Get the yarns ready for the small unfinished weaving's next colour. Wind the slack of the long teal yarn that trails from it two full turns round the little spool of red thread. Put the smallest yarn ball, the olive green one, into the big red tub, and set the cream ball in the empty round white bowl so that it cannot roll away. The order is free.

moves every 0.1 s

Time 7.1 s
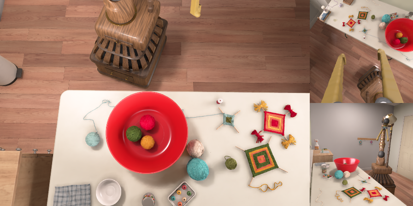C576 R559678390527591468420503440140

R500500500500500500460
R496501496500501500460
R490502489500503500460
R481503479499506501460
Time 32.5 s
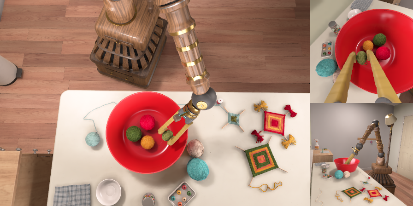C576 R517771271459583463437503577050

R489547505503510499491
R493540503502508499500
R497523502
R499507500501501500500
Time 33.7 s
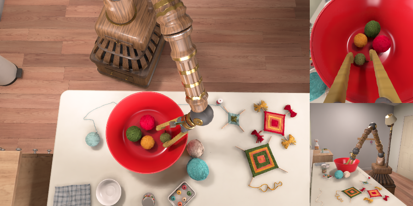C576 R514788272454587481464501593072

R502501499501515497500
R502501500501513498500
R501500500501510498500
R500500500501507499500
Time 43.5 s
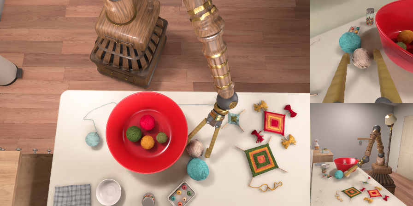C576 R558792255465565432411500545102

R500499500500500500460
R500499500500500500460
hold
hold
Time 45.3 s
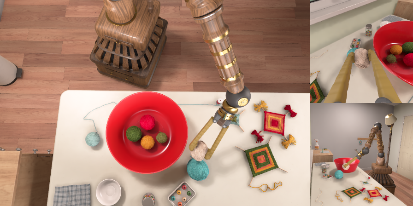C576 R556760251462565434413500550059

R477470473500506500500
R470481466500507500500
R467490463500507500500
R466495463500507500500
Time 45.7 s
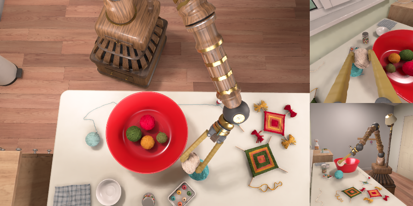C576 R543753236456566439419500559059

R465498464500507500500
R463500465500507500500
R461500467499507500500
R459500469499506500500
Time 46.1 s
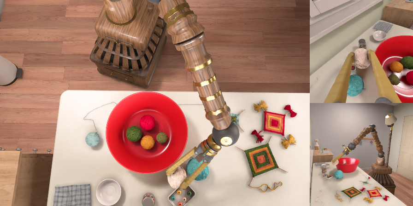C576 R526753221450567445426500567059

R458501473500505500500
R455502476500506500500
R454503479499505500500
R453504483499505501500
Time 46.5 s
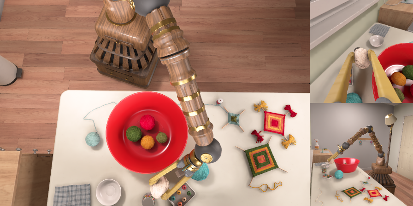C576 R506754210446568450432500573058

R451503486500504501500
R450504489500504500500
R451504491500504500500
R451505492500504500500
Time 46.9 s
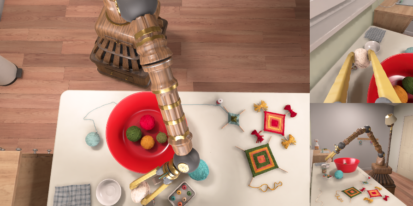C576 R484757205443568454437500577058

R449505492500504500500
R450505492500504500500
R450506492500504500500
R451506492500504500500
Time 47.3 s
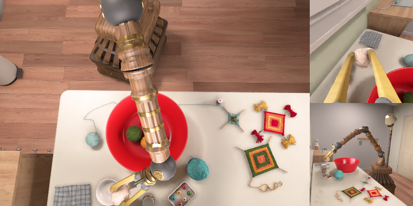C576 R461759202441569457441500581058

R454508492500504500500
R458512493500503500500
R468522495500502500500
R481531498
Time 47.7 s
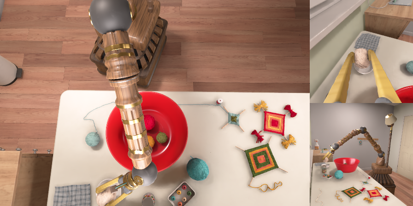C576 R446765199440570460445500583058

R491538500500501501500
R498540501
R500534501
R500524500
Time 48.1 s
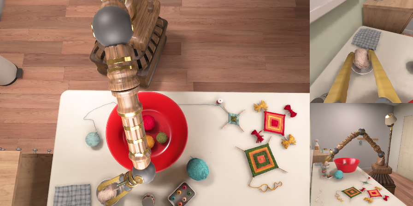C576 R444783199439569461445500584058

R501519500
R501514500
R500507500
R500502501
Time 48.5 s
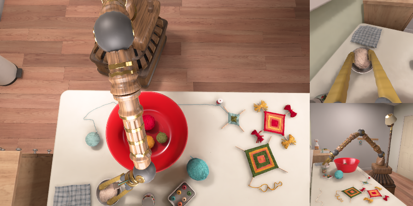C576 R444788199439569461445500584058

hold
R500500500
R500500500500500500530
hold
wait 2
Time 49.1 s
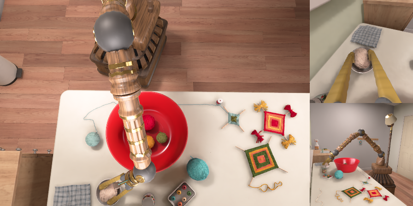C576 R444788199439569461445500584059

hold
hold
hold
hold
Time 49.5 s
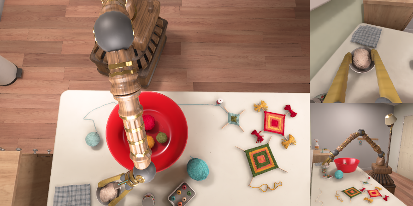C576 R444788199439569461445500584085

hold
hold
hold
R500491500
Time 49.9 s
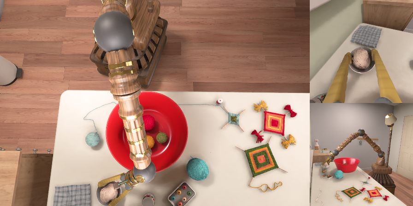C576 R444788199439569461445500584088

R501480501
R504467502
R506457504
R508453506
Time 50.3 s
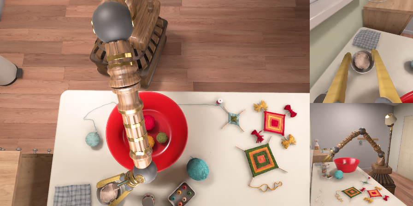C576 R446775200439569460445500584088

R508456505
R506467504
R503478503
R501490501
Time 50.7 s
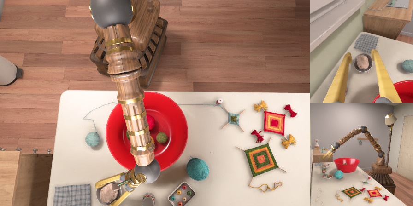C576 R448760202440569460445500584088

R500497500
hold
hold
hold
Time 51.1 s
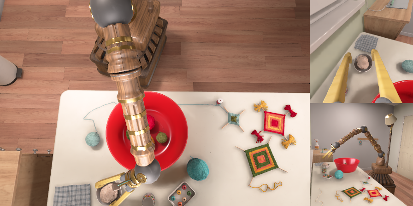C576 R448760202439569461445500584088

hold
hold
hold
hold
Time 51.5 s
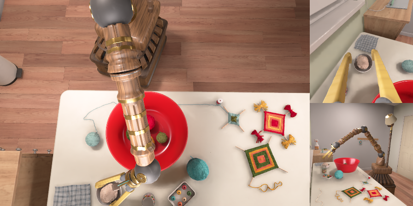C576 R448760202439569461445500584088

done
